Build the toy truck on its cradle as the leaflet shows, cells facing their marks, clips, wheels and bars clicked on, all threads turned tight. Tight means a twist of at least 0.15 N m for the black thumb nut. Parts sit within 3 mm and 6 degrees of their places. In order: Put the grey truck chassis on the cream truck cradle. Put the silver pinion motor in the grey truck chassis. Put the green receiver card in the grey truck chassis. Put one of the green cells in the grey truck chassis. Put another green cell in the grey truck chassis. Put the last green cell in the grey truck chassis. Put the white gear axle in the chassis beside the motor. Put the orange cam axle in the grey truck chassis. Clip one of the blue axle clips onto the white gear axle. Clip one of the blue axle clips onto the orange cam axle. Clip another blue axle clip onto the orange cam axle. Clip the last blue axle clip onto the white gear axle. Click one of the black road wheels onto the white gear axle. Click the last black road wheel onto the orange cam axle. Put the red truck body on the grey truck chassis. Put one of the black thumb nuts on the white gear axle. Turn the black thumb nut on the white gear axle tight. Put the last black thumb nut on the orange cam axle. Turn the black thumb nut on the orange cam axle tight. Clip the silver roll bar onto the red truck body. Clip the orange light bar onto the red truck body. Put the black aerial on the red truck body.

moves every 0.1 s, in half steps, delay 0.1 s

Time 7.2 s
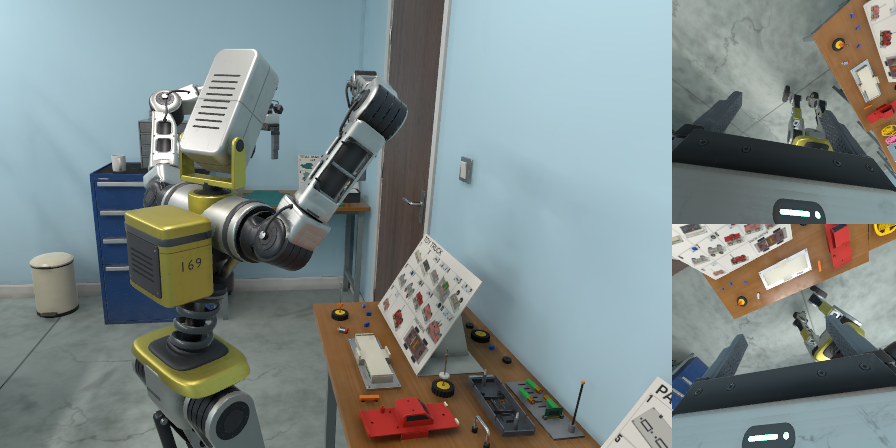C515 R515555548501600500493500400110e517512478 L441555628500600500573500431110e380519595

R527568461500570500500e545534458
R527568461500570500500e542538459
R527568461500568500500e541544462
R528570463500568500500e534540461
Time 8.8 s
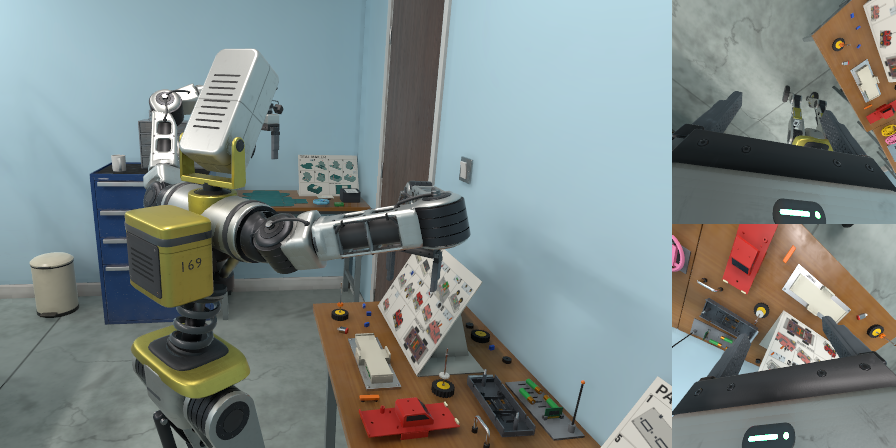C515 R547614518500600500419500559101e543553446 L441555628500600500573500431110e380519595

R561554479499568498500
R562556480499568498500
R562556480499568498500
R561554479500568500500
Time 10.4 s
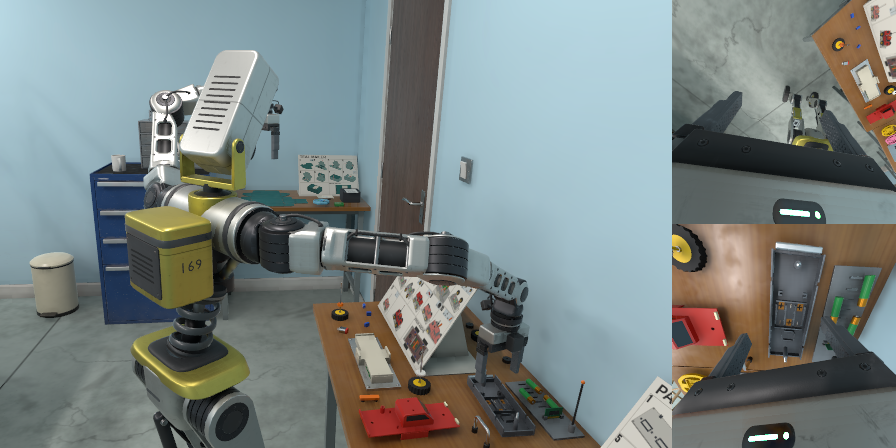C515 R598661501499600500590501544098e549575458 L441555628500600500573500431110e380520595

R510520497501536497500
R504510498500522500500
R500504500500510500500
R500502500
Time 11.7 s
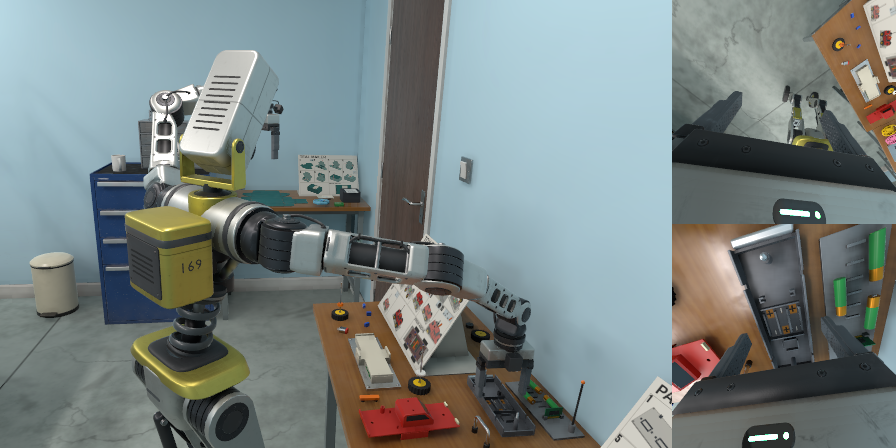C515 R601673500499600499599501514098e549582465 L441555628500600500573500431110e380520595

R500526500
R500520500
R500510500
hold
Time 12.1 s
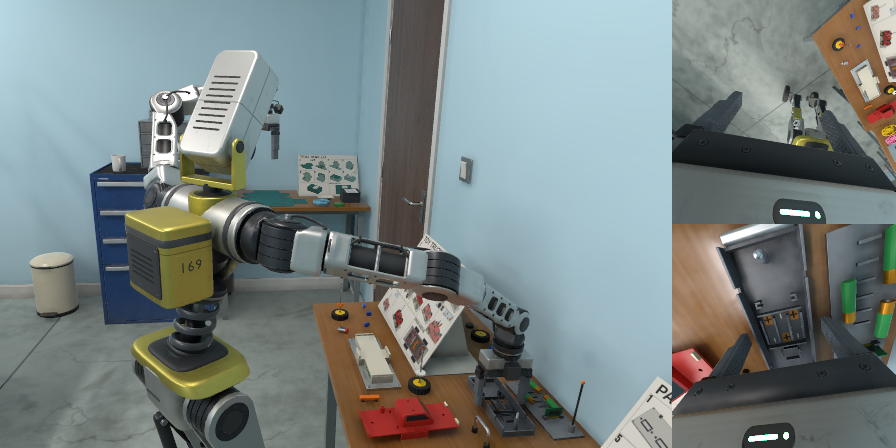C515 R601678499499600499599501513098e549586467 L441555628500600500573500431110e380520595

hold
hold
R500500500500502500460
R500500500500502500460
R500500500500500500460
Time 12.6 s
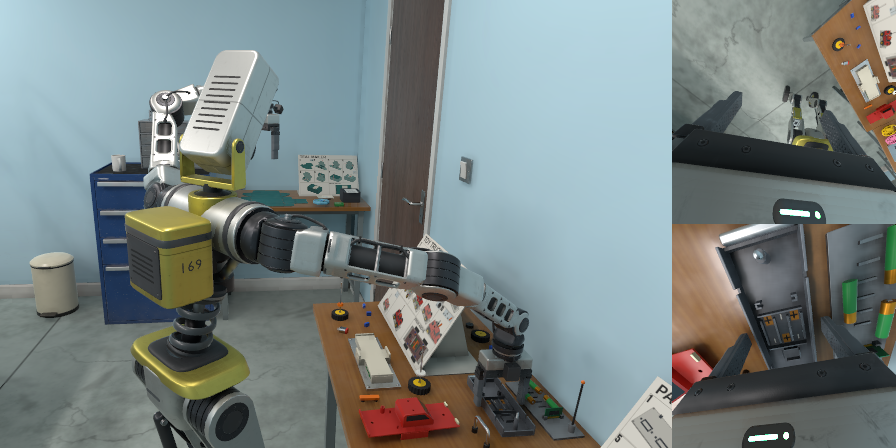C515 R601678500499600499599501513086e549586467 L441555628500600500573500431110e380520595

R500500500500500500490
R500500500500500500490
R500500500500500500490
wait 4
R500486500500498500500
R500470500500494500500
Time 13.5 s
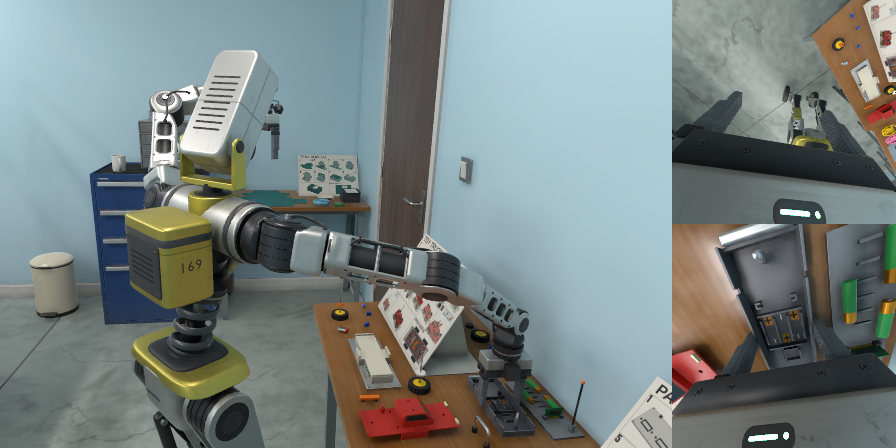C515 R601678500499600499599501513075e549586467 L441555628500600500573500431110e380520595

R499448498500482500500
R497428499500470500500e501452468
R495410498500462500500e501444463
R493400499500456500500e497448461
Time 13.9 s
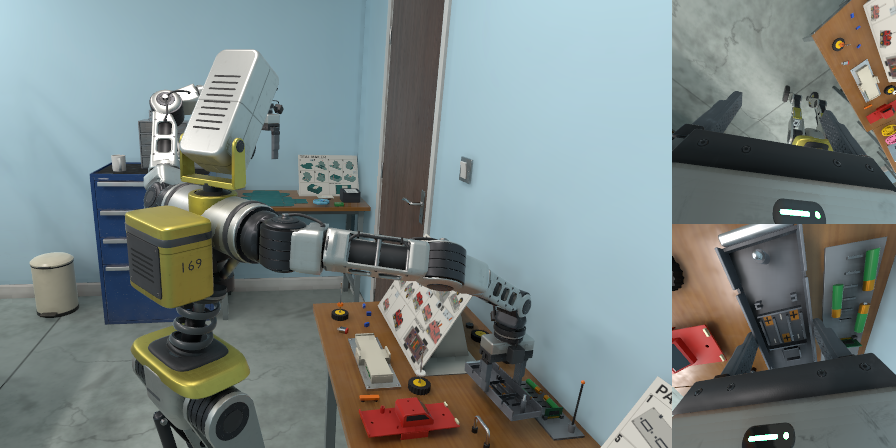C515 R600665500500600499596500530075e549579462 L441555628500600500573500431110e380520595

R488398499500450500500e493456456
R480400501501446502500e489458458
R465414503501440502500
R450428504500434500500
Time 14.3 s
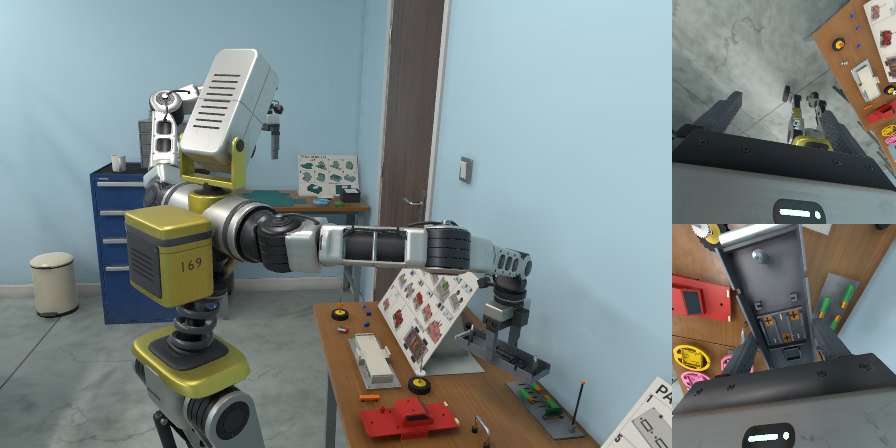C515 R597643500500600500576500565075e547568453 L441555628500600500573500431110e380519595

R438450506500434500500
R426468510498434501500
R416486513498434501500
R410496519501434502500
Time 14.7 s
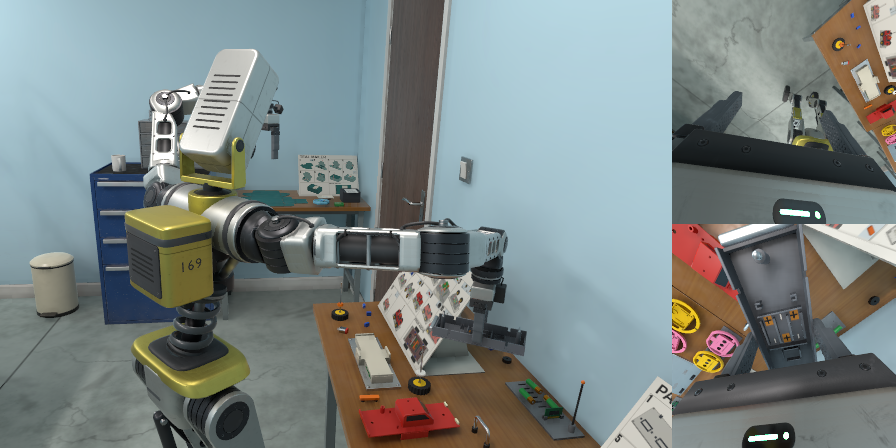C515 R582633501501600500534500594075e544565442 L441555628500600500573500431110e380519595

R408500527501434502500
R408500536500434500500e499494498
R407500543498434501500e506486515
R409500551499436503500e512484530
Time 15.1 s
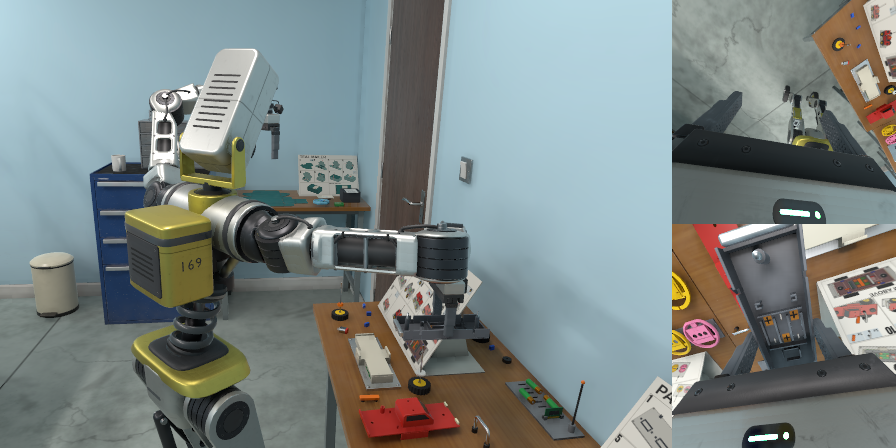C515 R561633507501600500483500599075e542565438 L441555628500600500573500431110e380519595

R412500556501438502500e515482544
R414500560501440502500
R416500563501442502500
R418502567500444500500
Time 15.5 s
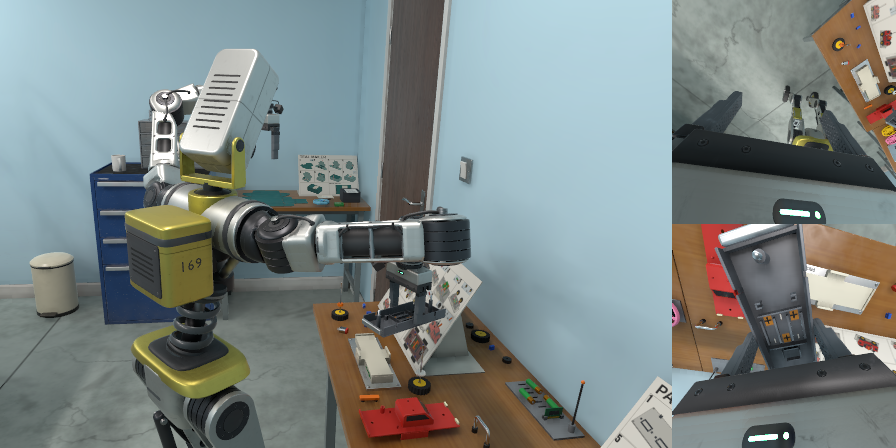C515 R542633520501600500439501579075e546561448 L441555628500600500573500431110e380519595

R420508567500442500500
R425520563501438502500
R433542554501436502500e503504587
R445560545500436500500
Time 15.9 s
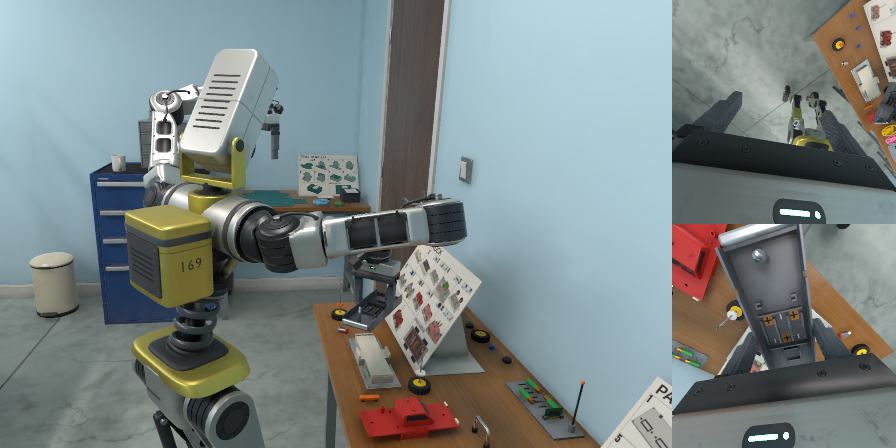C515 R524636534501600500410500543075e548559467 L441555628500600500573500431110e380519595

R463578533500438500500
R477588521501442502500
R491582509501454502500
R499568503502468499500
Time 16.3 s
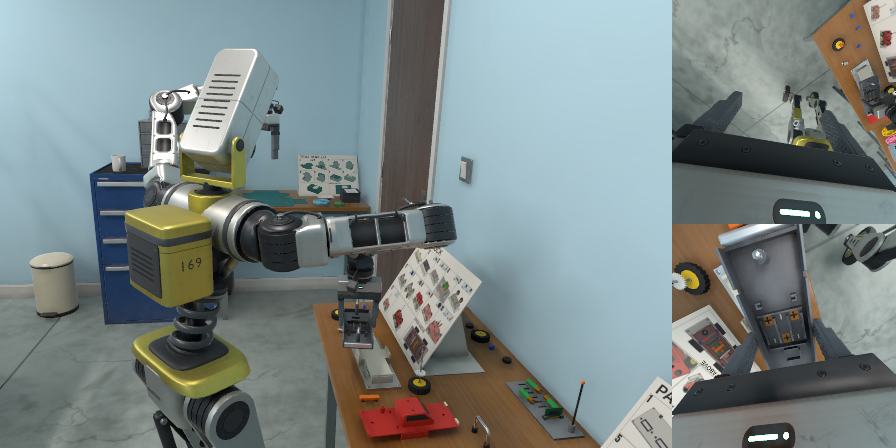C515 R516654541500600500400500498075e548566483 L441555628500600500573500431110e380519595

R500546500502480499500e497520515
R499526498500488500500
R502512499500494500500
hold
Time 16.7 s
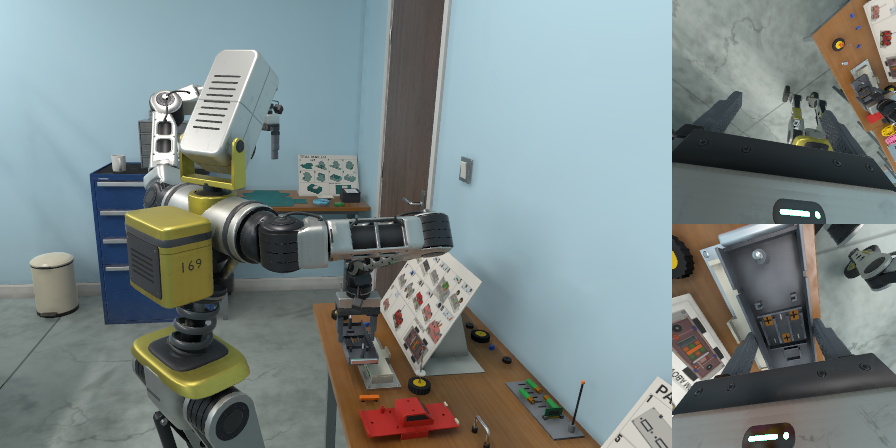C515 R516663541500600500401500484075e547571487 L441555628500600500573500431110e380520595

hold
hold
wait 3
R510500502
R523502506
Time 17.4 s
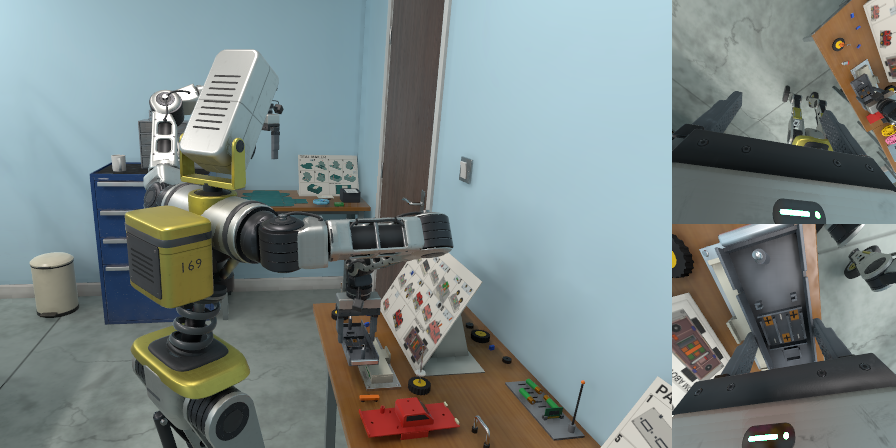C515 R516663541500600500401500483075e547572487 L441555628500600500573500431110e380520595

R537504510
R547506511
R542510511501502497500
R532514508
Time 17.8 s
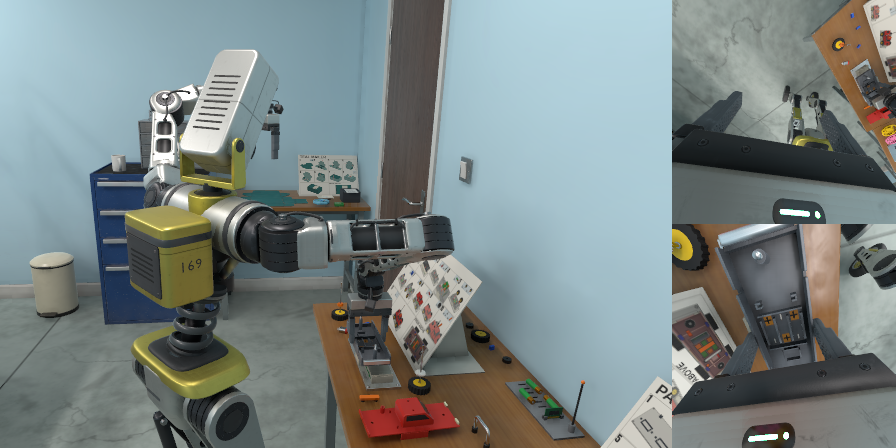C515 R525665543500600500401500484075e548572485 L441555628500600500573500431110e380520595

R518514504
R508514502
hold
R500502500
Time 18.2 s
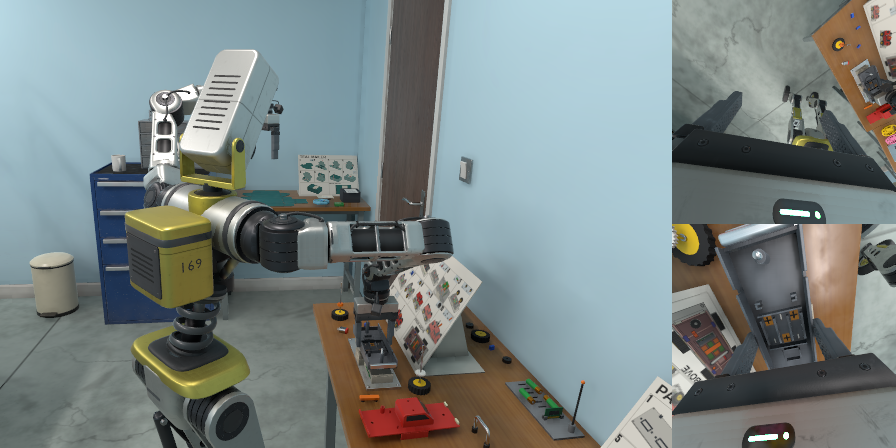C515 R529668544501600501401501484075e548574486 L441555628500600500573500431110e380520595

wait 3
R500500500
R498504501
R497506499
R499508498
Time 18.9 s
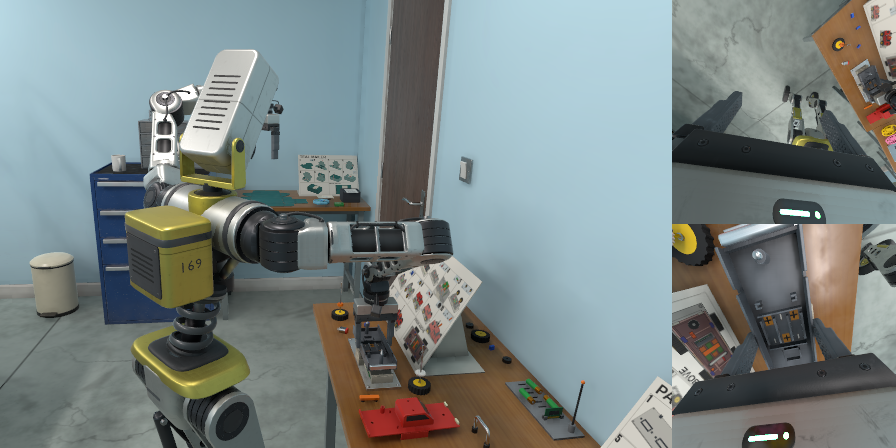C515 R528668544501600501401501484075e548575486 L441555628500600500573500431110e380520595

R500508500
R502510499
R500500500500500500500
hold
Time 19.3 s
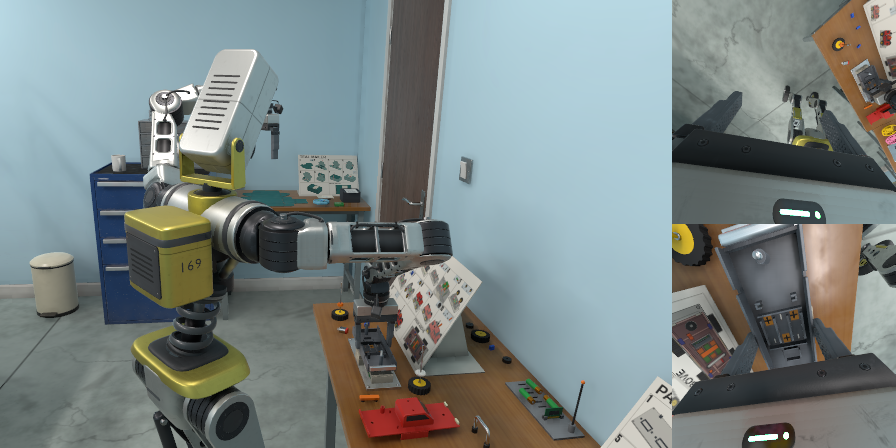C515 R528669544500600501401500484075e548575486 L441555628500600500573500431110e380520595

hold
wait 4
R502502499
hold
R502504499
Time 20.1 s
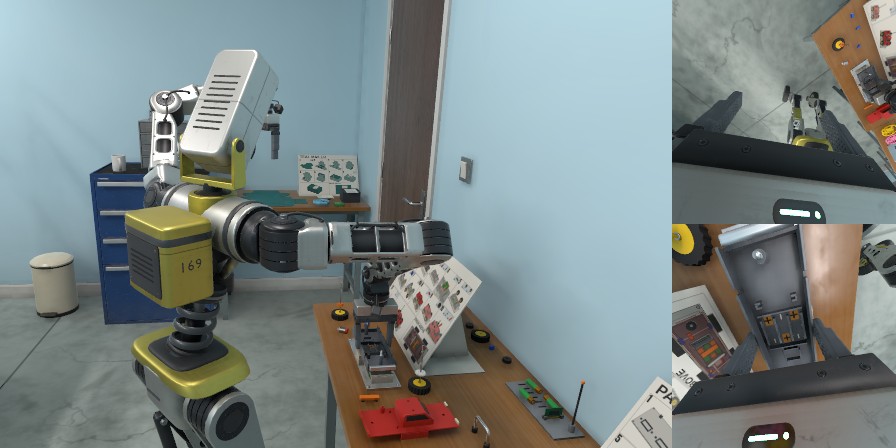C515 R528669544501600501401501484075e548575486 L441555628500600500573500431110e380520595

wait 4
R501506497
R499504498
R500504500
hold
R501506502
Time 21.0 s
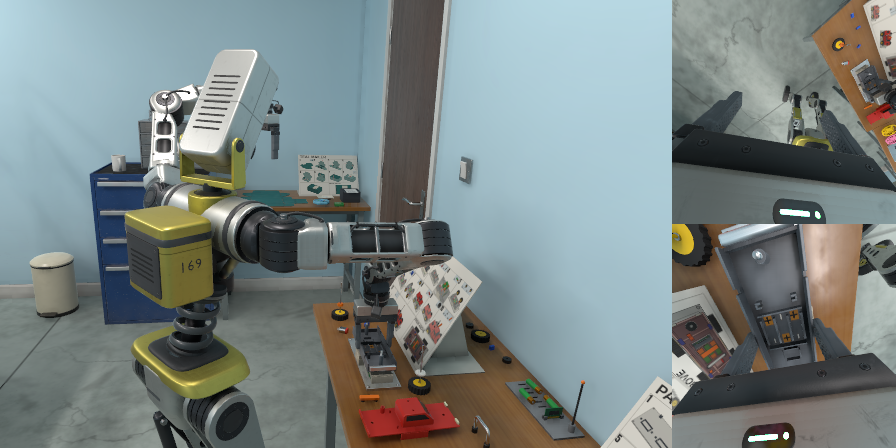C515 R528669544500600501401500484075e548575486 L441555628500600500573500431110e380520595

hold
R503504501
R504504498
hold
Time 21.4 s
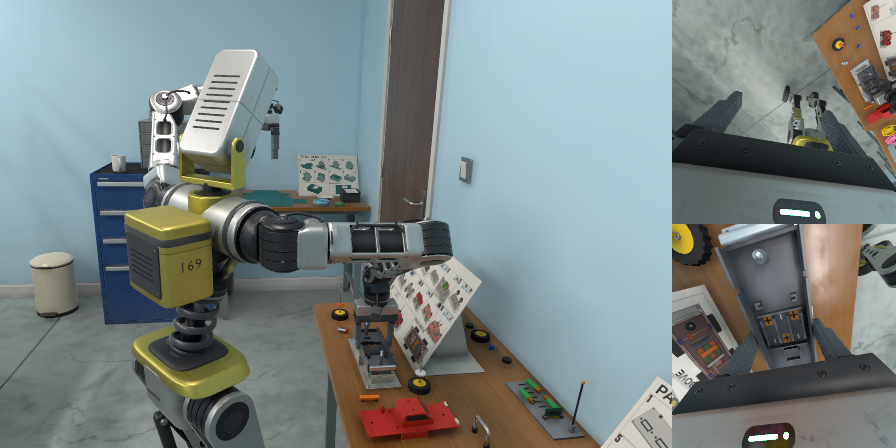C515 R528669544500600501401500484075e548575486 L441555628500600500573500431110e380520595

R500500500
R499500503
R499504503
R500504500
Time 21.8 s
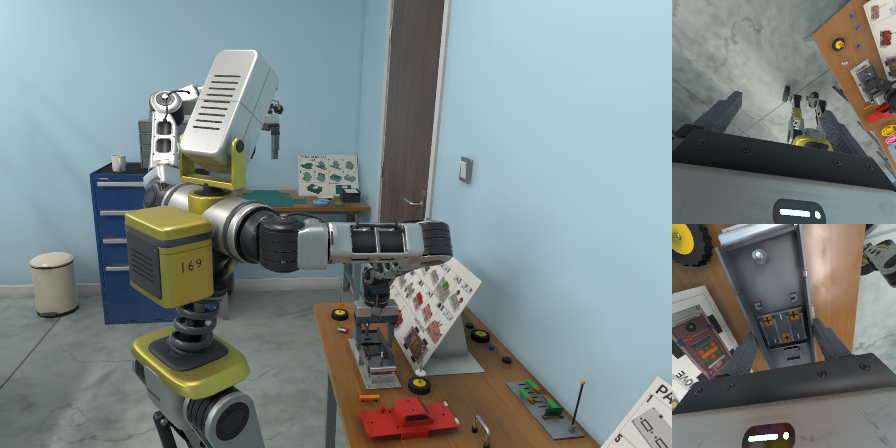C515 R529670544501600501401501484075e548576486 L441555628500600500573500431110e380520595

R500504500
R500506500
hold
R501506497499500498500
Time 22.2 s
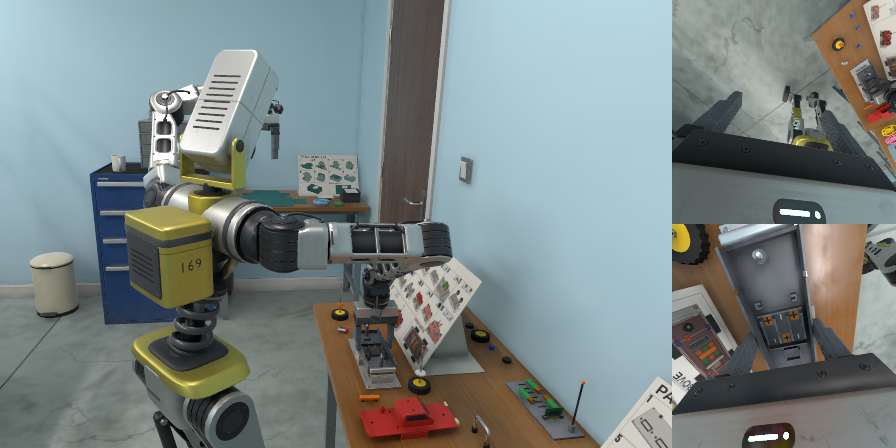C515 R529670544500600502401501484075e548576486 L441555628500600500573500431110e380520595

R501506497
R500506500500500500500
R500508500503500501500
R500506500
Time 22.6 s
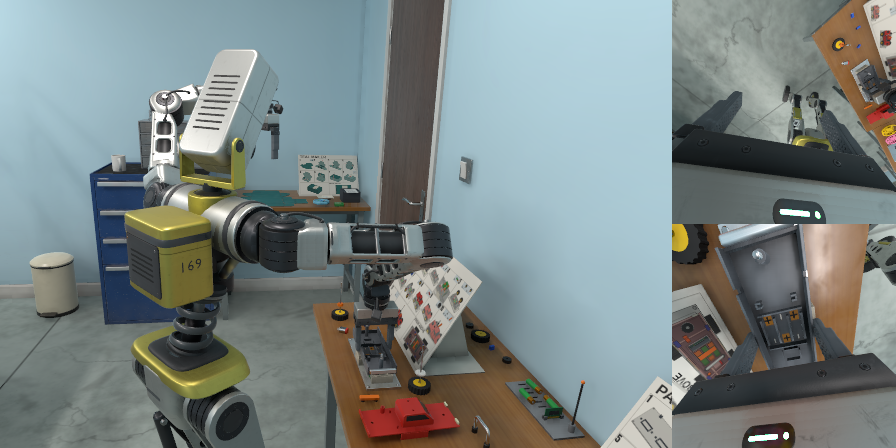C515 R529671544501600503401501484075e548576485 L441555628500600500573500431110e380520595

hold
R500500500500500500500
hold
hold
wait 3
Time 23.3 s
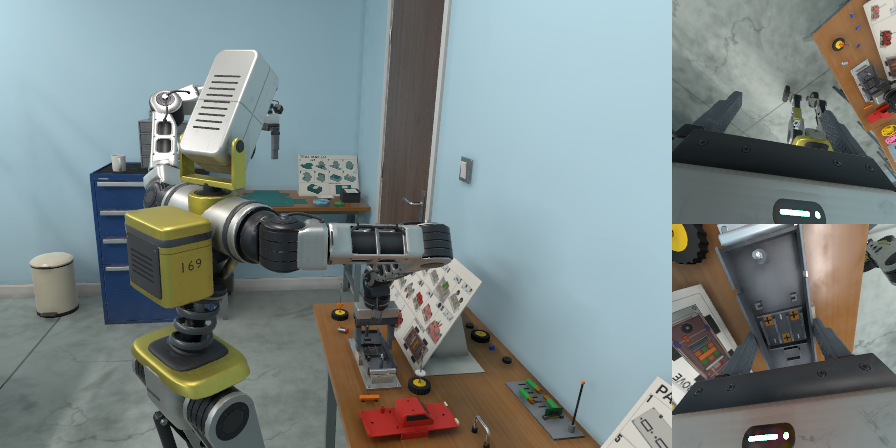C515 R529671544500600503401501484075e548576485 L441555628500600500573500431110e380520595

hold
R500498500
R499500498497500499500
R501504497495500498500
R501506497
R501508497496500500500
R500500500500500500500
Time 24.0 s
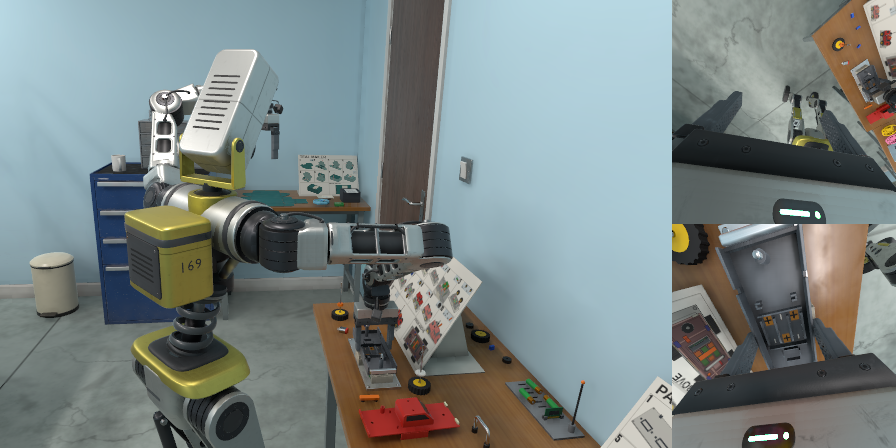C515 R529671544500600502401501484075e548576486 L441555628500600500573500431110e380520595

R500500500497500499500
hold
R500500500500500500500
hold
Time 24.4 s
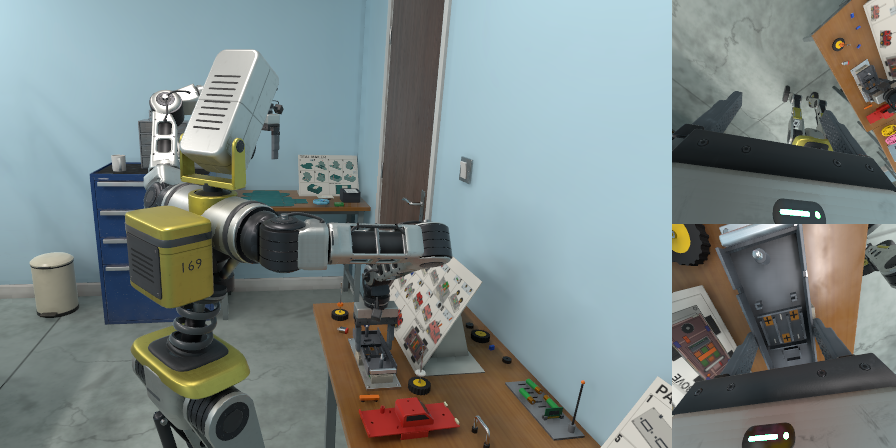C515 R529671544501600500401501484075e548576486 L441555628500600500573500431110e380520595

hold
hold
R499498498498500501500
R501496497
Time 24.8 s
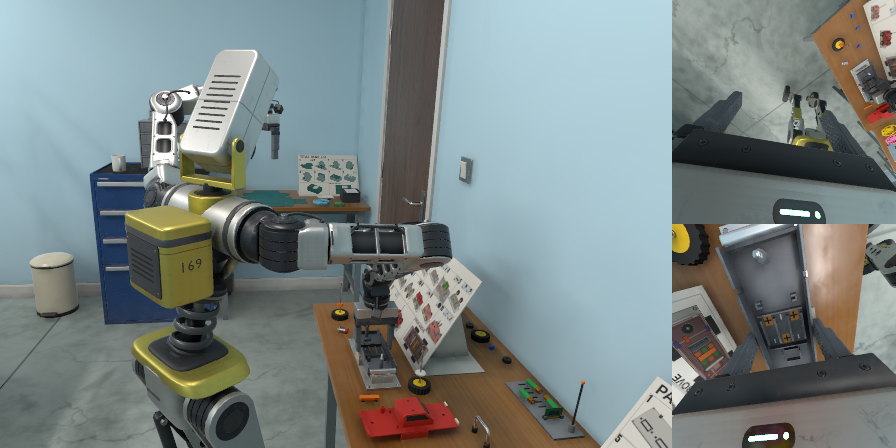C515 R529671544500600501401500484075e548577486 L441555628500600500573500431110e380520595

hold
R501498497497500499500
R500500496
R500502496
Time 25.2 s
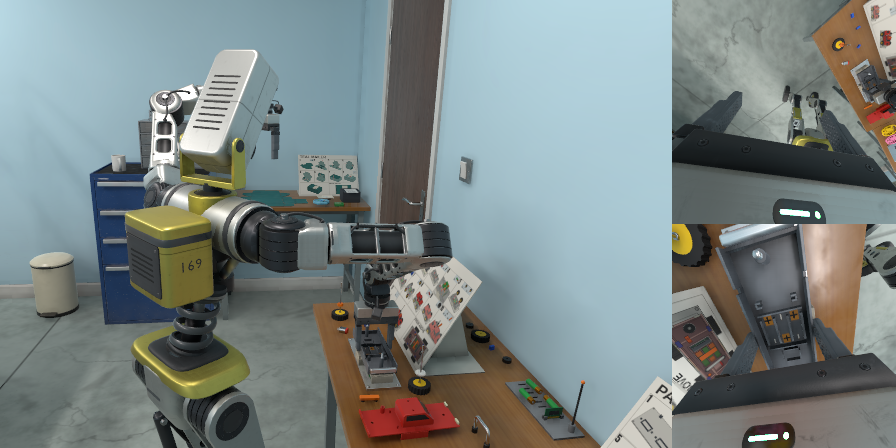C515 R529670544500600500401500484075e548576486 L441555628500600500573500431110e380520595

R500504496
R500508496
hold
hold
R501502497
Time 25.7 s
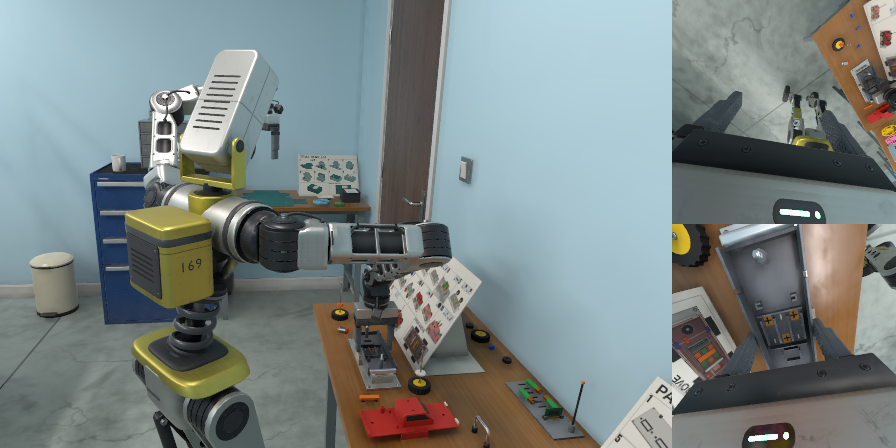C515 R529671544500600500401500484075e547577486 L441555628500600500573500431110e380520595

hold
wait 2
R499500498500500500512
R500498500
hold
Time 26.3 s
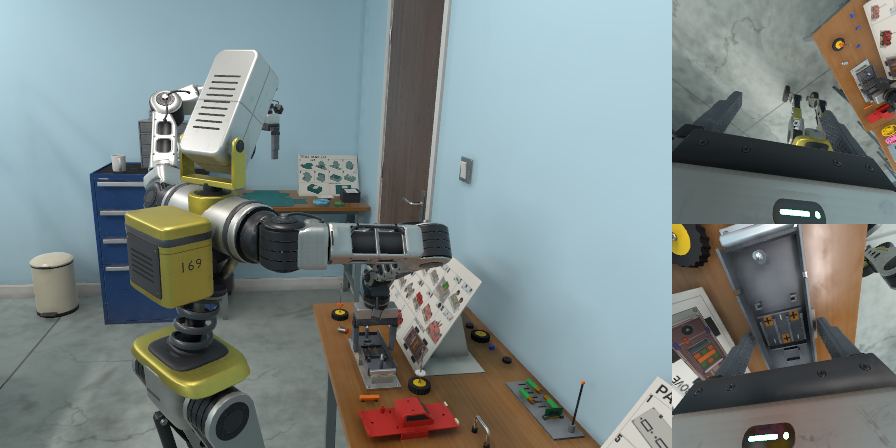C515 R529671544500600499401500484087e547577487 L441555628500600500573500431110e380520595

R500490500
R500478500
R500470500500494500500
R500468500500486500496
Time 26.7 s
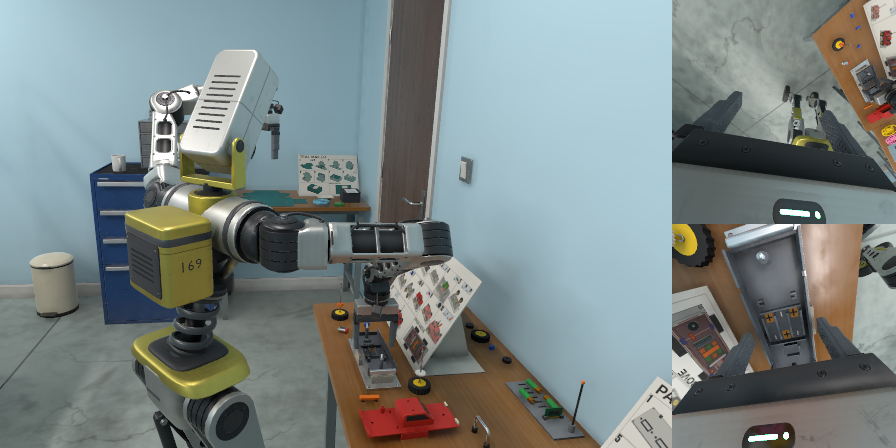C515 R529668544500600500401500483087e548575486 L441555628500600500573500431110e380520595

R501462502500470500500
R498456501498454501496
R497456506498444501500
R492462515501438502496
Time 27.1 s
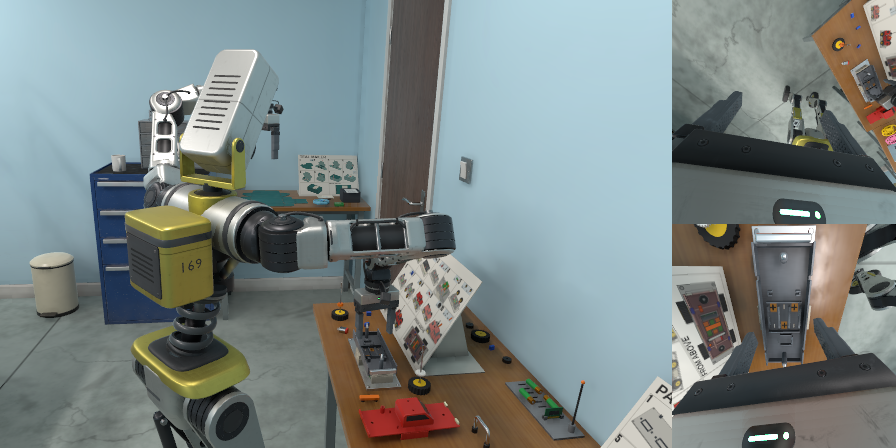C515 R529659544501600499410500457079e548571484 L441555628500600500573500431110e380520595

R486474530501436502500e494486526
R480488543500434500497e490490541
R475500552500434500500e485502556
R472508558498434501496
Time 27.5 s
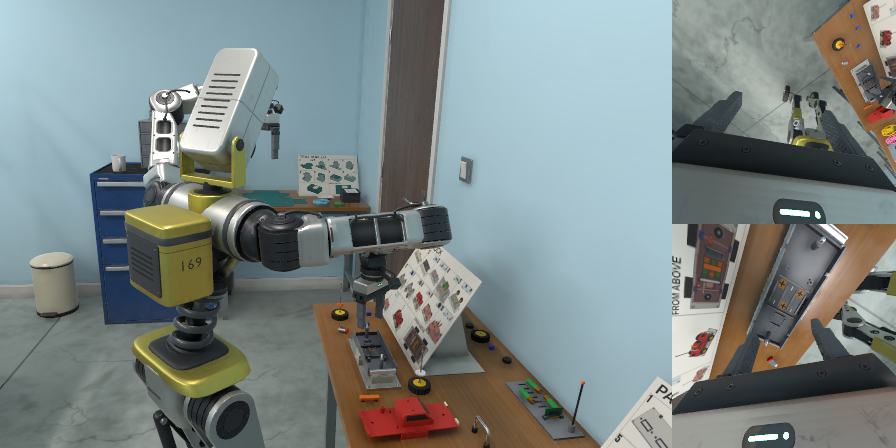C515 R525654551500600500441500419072e547568489 L441555628500600500573500431110e380519595

R470512563500434500500
R468516567501434502496
R468518567501434502500
R468518567500434500497
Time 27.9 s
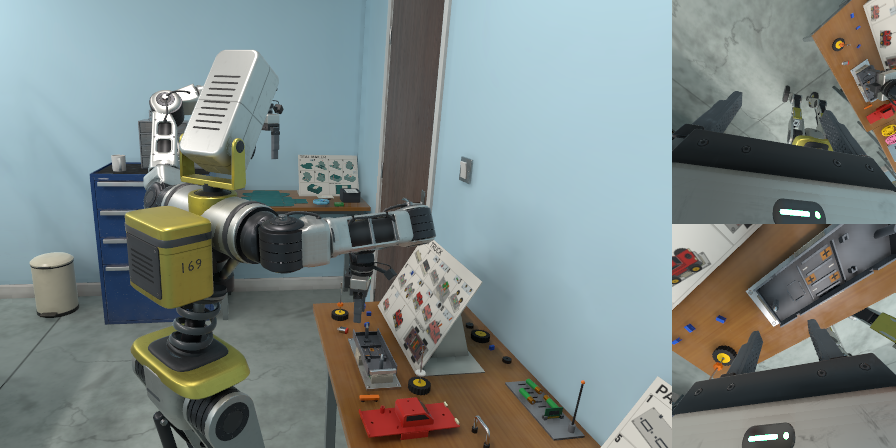C515 R518657566500600499488499401064e542571503 L441555628500600500573500431110e380520595

R471520561502434499500
R474522553503434501496
R479524545501434502500
R484526538500434500497
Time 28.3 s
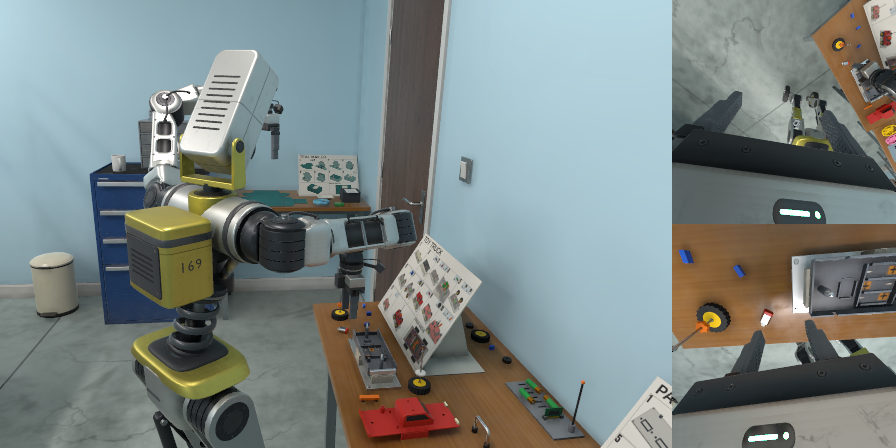C515 R512662578500600499538500408057e534577515 L441555628500600500573500431110e380520595

R487526530502434499500
R489528522500434500497
R493526513500440500500
R497524506501448502500
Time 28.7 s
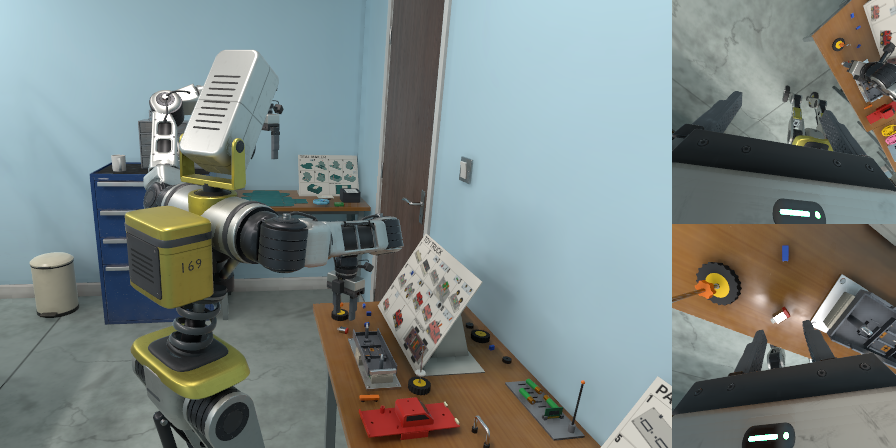C515 R509668584500600498578499438051e528583521 L441555628500600500573500431110e380520595

R499520503501460502500
R501512502502474499500
R501506502501488497500
R500502500500496500500
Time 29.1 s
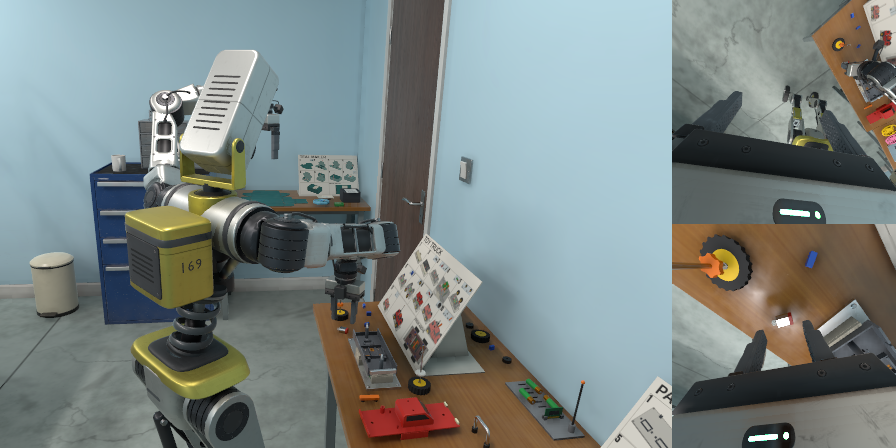C515 R509671585500600499591500459051e526586522 L441555628500600500573500431110e380520595

hold
hold
hold
R498508501500498500500
R497518504502496499500
